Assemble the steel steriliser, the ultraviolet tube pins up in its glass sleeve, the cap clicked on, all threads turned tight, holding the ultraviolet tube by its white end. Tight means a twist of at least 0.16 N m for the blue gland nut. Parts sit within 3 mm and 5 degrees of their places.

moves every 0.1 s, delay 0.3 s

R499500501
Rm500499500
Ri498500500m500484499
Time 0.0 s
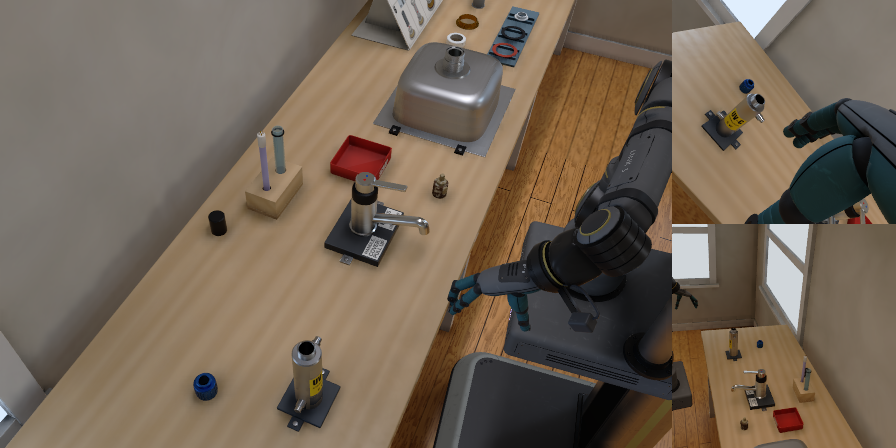C549 R556684376500600500406500533081t513490603i518589604m503590605e623638437

R500499502i496500500m500463488
Ri496500500m501453468
Ri497500500m502464463
Rm501483472
hold
Rm500498494
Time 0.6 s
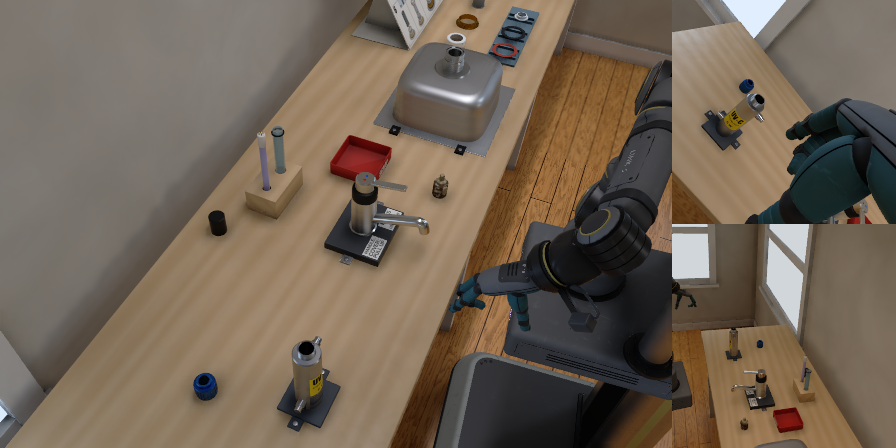C549 R556684377500600500406500533062t513490603i514589604m505539573e623638437

Rm500500496
B504501505
B514505518
R498500501 B528510536
B541514551
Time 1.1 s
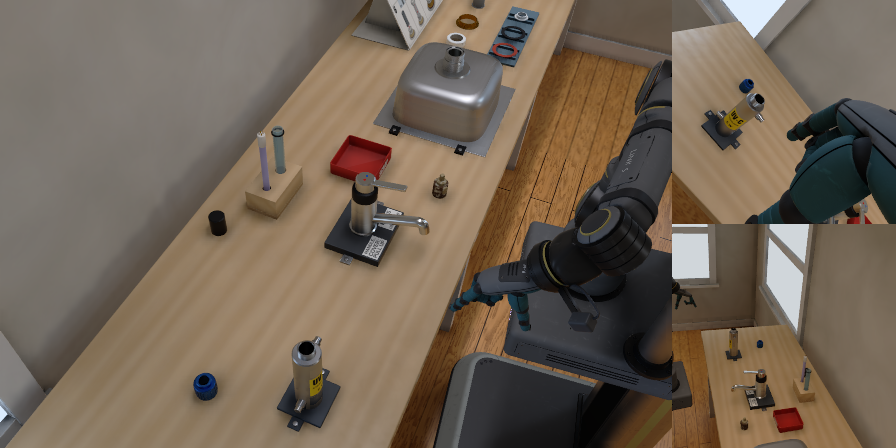C549 R556684376500600500405500533061t513489603i513589604m505537563e623638437

B550517562
B554519568
B553520568
B549518562
B540514551
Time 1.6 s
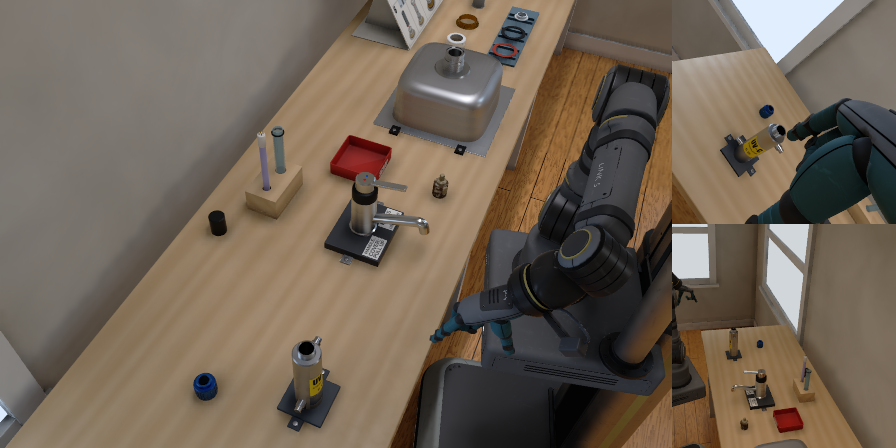C549 R544684359500600500401500512061t513489603i513589604m505537563e600638433

B528510536
B513505518
hold
hold
hold
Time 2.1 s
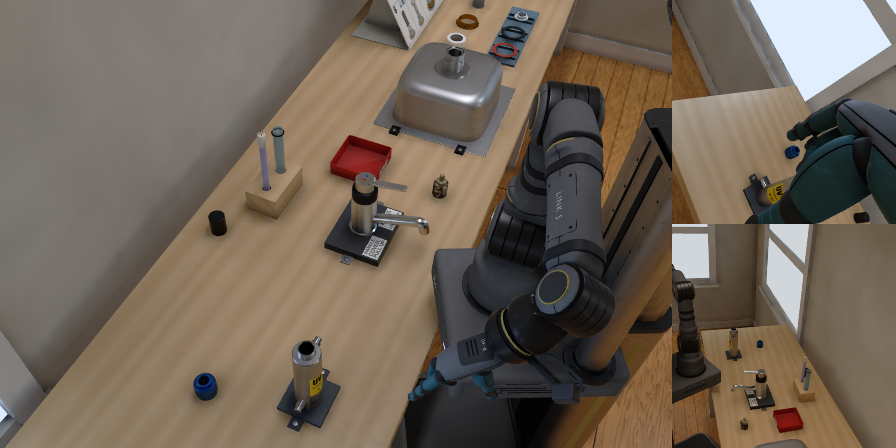C549 R539685346500600500400500498061t513489603i513589604m505537563e582638427

hold
R493502515500501500500t500502500i500499500
R488504531500503500500t500507501i500494501
R481507549500504500500t500512501i500488501
R476509560500505500500t500515501i500485501
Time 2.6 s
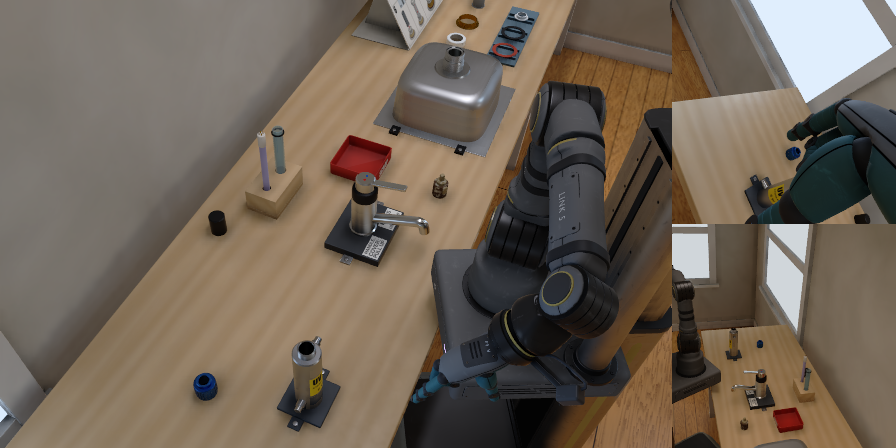C549 R540685347500600500400500499060t513490603i513588604m505537563e582638427

R474510567500506500500t500508501i500493501
R473510570500507500500t500510500i500490500m501500499
R473509571500508500500t500502500i500498500m501500500
R472509571500508500500t500503500i500497500e520514537
R472509571500508500500t500509499i500491499m500500499e519515534
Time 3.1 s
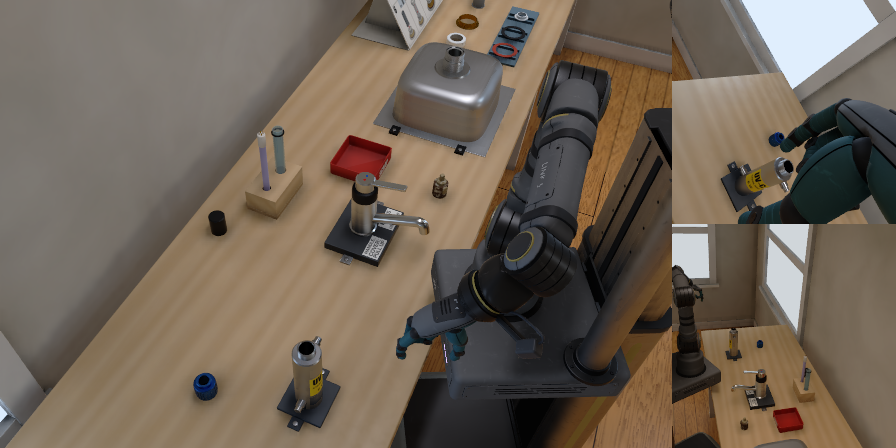C549 R531688369500600500400500505037t513505605i513573606m505537562e590639442

R472509571501508500500t501521497i501480497m500500497e518515530
R473509571501509499500t500499500i499500500m499500500e519515525
R473509571501509500500i499508500m500500501e519515520
R473509571500509500500t499489501i499512501e518514515
R472508571500509500500e517512511
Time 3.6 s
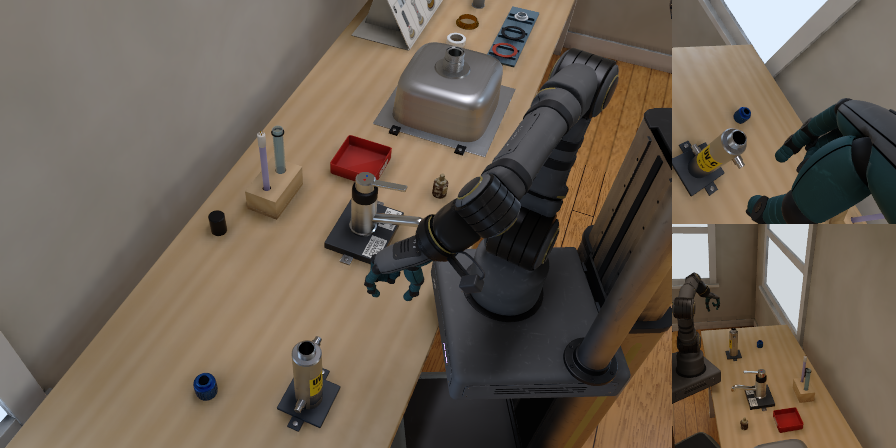C549 R520692399500600500401500517020t513517604i513561605m505537561e598645455

R472508571501509500500e514509507
R472508571501510500500e510506503
R472508571501510500500e507503500
R472508571501510500500e502500498
R472508572501510500500e498497496
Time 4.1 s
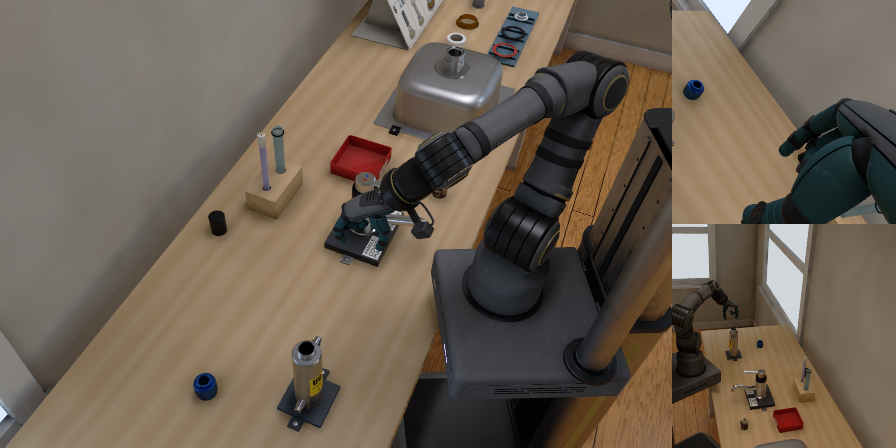C549 R510695426500600499404500529032t512509605i512570605m506537562e604649460

R472508572501510501500e493494495
R472508572501510501500e488492494
R472508572501510501500e482490494
R472509572501510500500e476489495
R471509572501509500500e471489496
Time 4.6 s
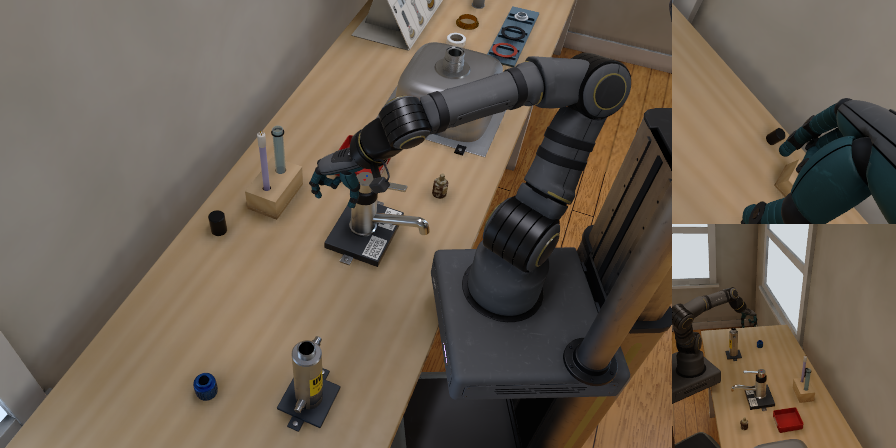C549 R501698451500600499408501540032t512509605i512570605m506537562e603649459

R471509572501509501500e467491498
R471509571501509501500e464494502
R471508571501509501500e462499509
R471508571502509501500e462506518
R471509571502509501500
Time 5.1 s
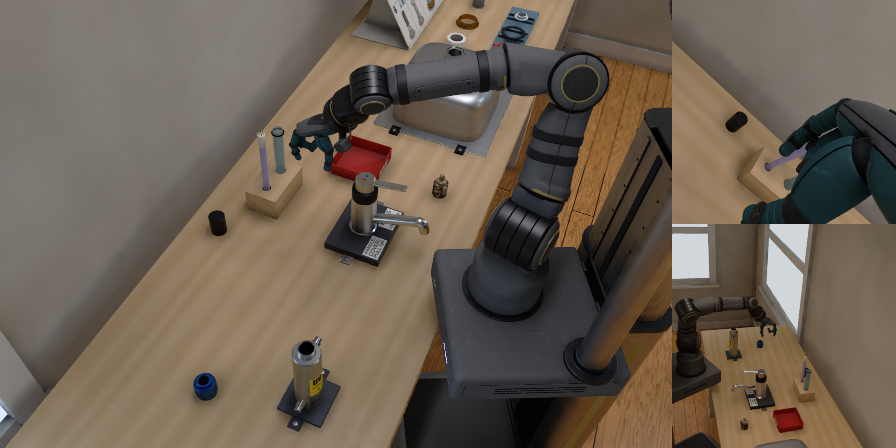C549 R491702478501600499414501551032t512509605i512570605m506537562e592645459

R471511571502509501500
R471513571501508500500
R471515570501508500500
R472518568501507500500
R473521565502507500500
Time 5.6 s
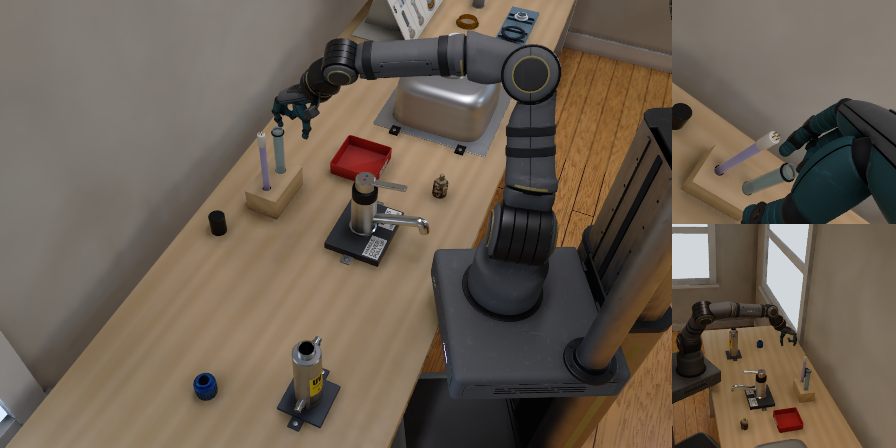C549 R480707509500600499421501561032t512509605i512570605m506537562e578651469

R478525554502506500500
R482525541501505501500
R489519524
R494510512501502501500
hold
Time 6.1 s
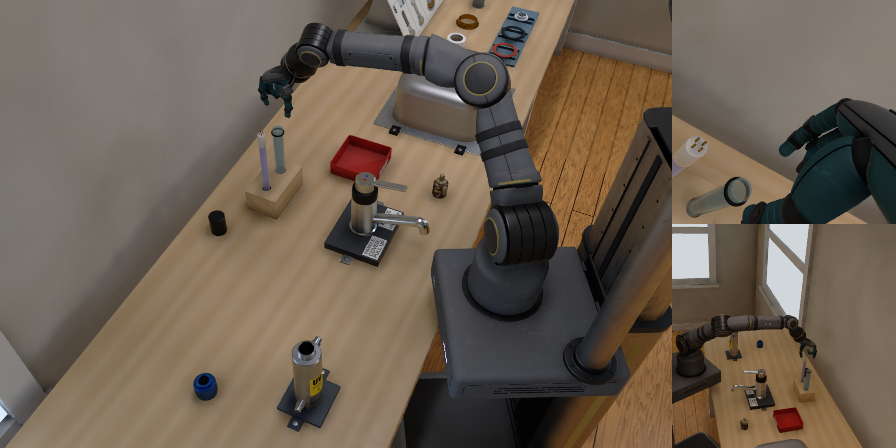C549 R472716530500600499426501567032t512509605i512570605m506537562e564665480

hold
hold
hold
hold
hold
R499498499
